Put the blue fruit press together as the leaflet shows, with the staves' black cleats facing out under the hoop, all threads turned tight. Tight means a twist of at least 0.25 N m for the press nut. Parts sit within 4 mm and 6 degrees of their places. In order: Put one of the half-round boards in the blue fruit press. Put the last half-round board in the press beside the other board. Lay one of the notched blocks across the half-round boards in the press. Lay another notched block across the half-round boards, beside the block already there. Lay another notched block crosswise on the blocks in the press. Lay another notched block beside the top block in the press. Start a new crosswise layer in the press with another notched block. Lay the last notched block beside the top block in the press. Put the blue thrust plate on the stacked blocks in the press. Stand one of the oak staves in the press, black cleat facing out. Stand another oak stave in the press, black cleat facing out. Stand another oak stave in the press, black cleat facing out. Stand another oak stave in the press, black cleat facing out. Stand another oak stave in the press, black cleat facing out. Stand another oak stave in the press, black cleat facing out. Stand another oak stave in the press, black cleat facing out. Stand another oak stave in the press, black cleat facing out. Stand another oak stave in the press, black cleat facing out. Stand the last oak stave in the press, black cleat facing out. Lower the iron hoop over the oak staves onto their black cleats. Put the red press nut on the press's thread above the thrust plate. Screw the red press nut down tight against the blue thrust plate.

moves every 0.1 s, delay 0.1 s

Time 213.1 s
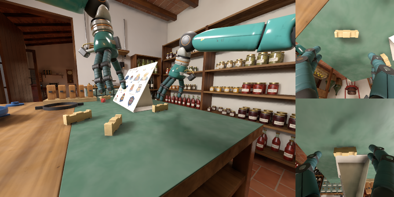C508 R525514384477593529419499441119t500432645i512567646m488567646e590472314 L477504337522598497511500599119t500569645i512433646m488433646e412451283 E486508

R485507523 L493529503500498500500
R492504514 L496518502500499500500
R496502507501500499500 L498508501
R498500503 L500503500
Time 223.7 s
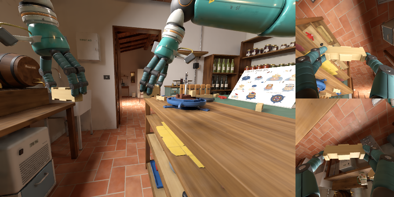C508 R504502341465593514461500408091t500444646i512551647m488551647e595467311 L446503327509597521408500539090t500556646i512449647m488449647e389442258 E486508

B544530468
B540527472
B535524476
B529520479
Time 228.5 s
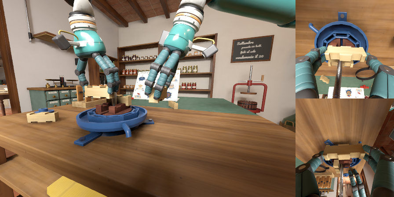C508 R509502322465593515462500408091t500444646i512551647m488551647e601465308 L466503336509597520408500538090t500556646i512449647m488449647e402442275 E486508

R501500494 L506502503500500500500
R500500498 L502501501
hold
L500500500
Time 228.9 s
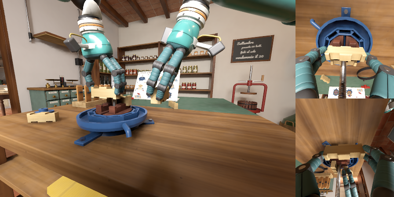C508 R509502320465593514462500407091t500444646i512551647m488551647e602465307 L469503337509597521407500538090t500556646i512449647m488449647e406443277 E486508

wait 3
L503504504502499500500
L506508507503499499500
L505510505
L502509502
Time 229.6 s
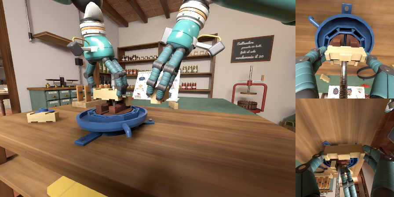C508 R509502320465593514462500407091t500444646i512551647m488551647e602465307 L470505339509597523407500537090t500556646i512449647m488449647e406444278 E486508

L501509500
L500510499
L500509499
L500507500e501499501
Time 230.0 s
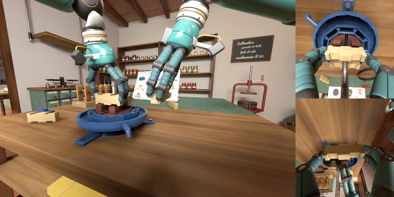C508 R509502320465593514462500407091t500444646i512551647m488551647e602465307 L471509339509597523407500537090t500556646i512449647m488449647e406446279 E486508

L500504500
L500502500
hold
hold
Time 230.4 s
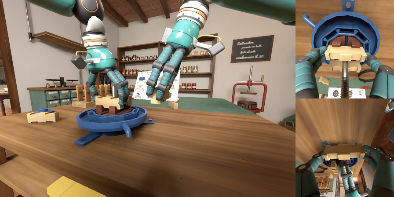C508 R509502320465593514462500407091t500444646i512551647m488551647e602465307 L471511339509597523407500537090t500556646i512449647m488449647e407446279 E486508

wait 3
L500500500t500488501i500509500m500509500
Lt500497500i500502500m500502500
Lt500501500i500499500m500499500
L500499500t500502500i500498500m500498500
L500498500t500503500i500497500m500497500
L500496500t500505500i500494500m500494500
L500490500t500512500i500486500m500486500
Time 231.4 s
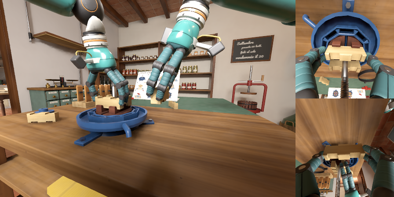C508 R509502320465593514462500407091t500444646i512551647m488551647e602465307 L471511339509597523407500537097t500559645i512446647m488446647e407445279 E486508

R499500501 L497483500t500509500m500488500
R494498505 L484477498499498501500
R486496510 L467475496496496502500
R475493519 L451481500489493503500
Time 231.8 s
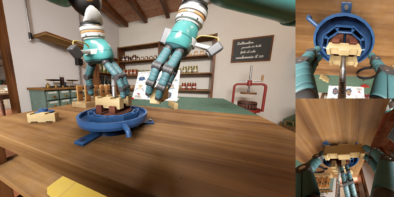C508 R508502321465593514462500407091t500444646i512551647m488551647e601465308 L468504339508597523407500536119t500569645i512433647m488433647e405443277 E486508

R465491527501500500500 L441491507483490504500
R460490532 L437503513484488504500
R460490532 L438512516489487502500t500499500
R465493527 L441519516496487501500
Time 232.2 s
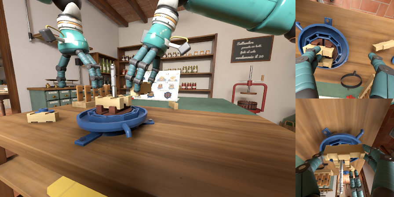C508 R492498333465593514463500407091t500444646i512551647m488551647e581466317 L440501342501600502402501520119t500569645i512433647m488433647e401445275 E486508

R470497521 L442524516501486501500
R479500513 L445526516508487501500
R488500508 L450526516514489501500
R494500503 L458522513515491501500
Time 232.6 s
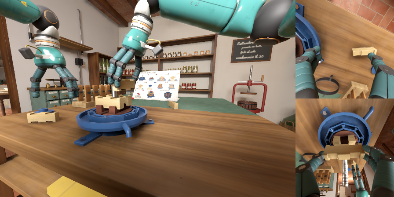C508 R481497341465593514463500407091t500444646i512551647m488551647e571465319 L415511349500600507400500500118t500568645i512433647m488433647e393451271 E486508

R498500501 L467518511512493501500e483506486
Re500496500 L477513508507495501500
L486508506503497500500
L493503503501498500500
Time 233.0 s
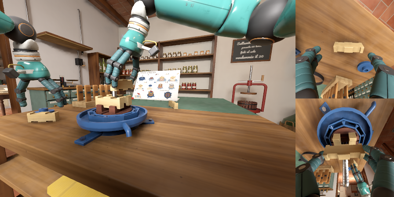C508 R480497342465593514463500407091t500444646i512551647m488551647e570465319 L403518354498598521400500491118t500568645i512433647m488433647e389453268 E486508

L497501501
hold
hold
hold
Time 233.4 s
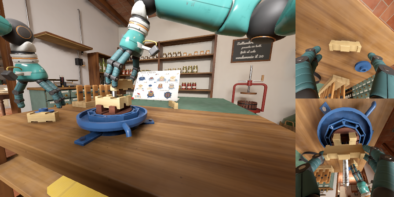C508 R480496342465593514463500407091t500444646i512551647m488551647e570464319 L401518355498598522401500490118t500568645i512433647m488433647e389454268 E486508

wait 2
R496503501499499500500 L500504501501501500500t500495500i500505500m500505500
R492507501498498500500 L500509502502501500500
R493510501 L499514501
R497509500 L499516500t500497500i500504500m500504500
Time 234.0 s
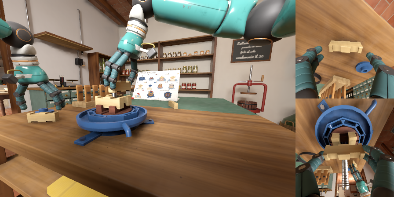C508 R478499342465593512464498407091t500444646i512551647m488551647e568466319 L401522355498597524400500491109t500564645i512437647m488438647e388456268 E486508

R500509500 L500516500i500504500m500504500
R501509500 L500514500t500498500i500504500m500504500
R501509500 L500509500t500497500i500504500m500504500
R500507500 L500506500t500497500i500505500m500504500
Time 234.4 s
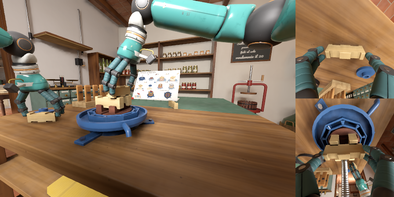C508 R478502342465593512464498407091t500444646i512551647m488551647e569467319 L401527355498597524400500491103t500561646i512441647m488442647e388458268 E486508

R500504500 L500503500t500497500m500504500
Lt500497500i500505500m500505500
L500500500t500497500i500505500m500505500
R500501500 Lt500496500i500505500m500505500
Lt500499500i500501500m500501500
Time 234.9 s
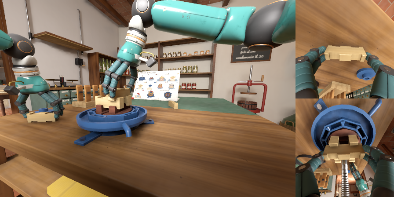C508 R478504342465593512464499407091t500444646i512551647m488551647e569468319 L401528355498597524400500491094t500558646i512447647m488447647e388459269 E486508

Lt500493501i500504501m500504501
Lt500487501i500509500m500509500
Lt500483501i500513501m500513501
Rt500514501i500489500m500489500 Li500513500m500513500
R500500500t500505500i500496500m500496500 L500501500t500482500i500514500m500515500
Rt500499500i500501500m500501500 L500500500m500514500
Rt500498500i500502500m500502500 L501492500500501500500
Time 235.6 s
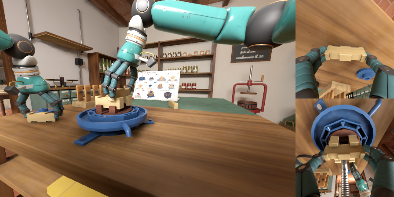C508 R478504342465593512464499407092t500443645i512552646m488552646e569468319 L401528355498597524400500491091t500556646i512448647m488448647e388459269 E486508

Rt500497500i500503500m500503500 L504483500500504500500i500514500
R500498500t500496500i500504500m500504500 L516476499500515500500
R500495500t500490500i500512500m500512500 L529474498500528500500
R500490500i500513500m500513500 L542471497500540500500i500507500m500516500
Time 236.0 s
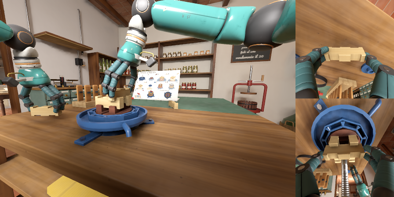C508 R478503342465593512464498407104t500437645i512558647m488558647e569468319 L408519355503597524401500513087t500555646i512454647m488447647e388455268 E486508

R502485499500499500500 L550472497500548500500
R512480494500492500500 L555472497500552499500
R524478487500483500500 L555473498499553499500
R538481479500474500500 L556473498499553500500
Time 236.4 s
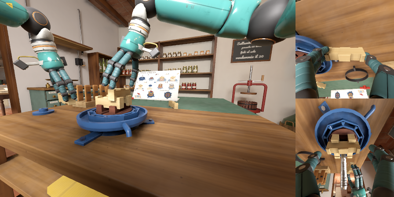C508 R481496340464593509472499404119t500431645i512567647m488567647e571466319 L428509353517597517429500570087t500554646i512454647m488447647e392453271 E486508

R548487474500467500500 L556473498500552500500e537491523
R552490471499464500500 L552478497500549500500
R553490470499463500500 L546484497500543500500
R553491469499462500500 L539491497500536499500
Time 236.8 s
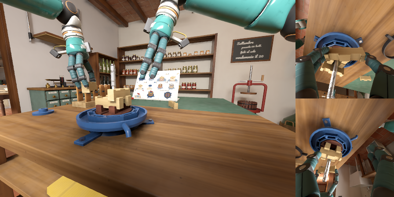C508 R502491328463593492521499402120t500431645i512567647m488568647e587465315 L451499352523597500497500600087t500554646i512454647m488447647e407451281 E486508

R551491470499463499500 L531496497501529499500
R546492472500466499500 L521500497501520500500
R542492475500470500500 L513501498500512500500
R535494480499475500500 L506501499500506500500
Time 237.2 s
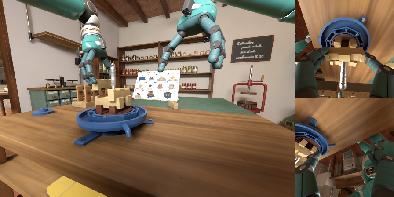C508 R523487316472593475567500426120t500431645i512567647m488568647e601465307 L463497350521597492534500594087t500554646i512454647m488447647e419451286 E486508

R527496484499480499500e515490488
R518497489499486499500e511487490
R511497493499492500500e506493494 L500500500
R506499497500496500500e502499498
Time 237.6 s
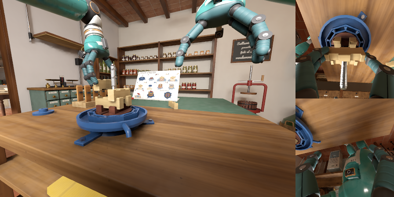C508 R534485309480593468584500446120t500431645i512567647m488568647e609461302 L464497350521597492538500593087t500554646i512454647m488447647e421451287 E486508

hold
hold
hold
hold
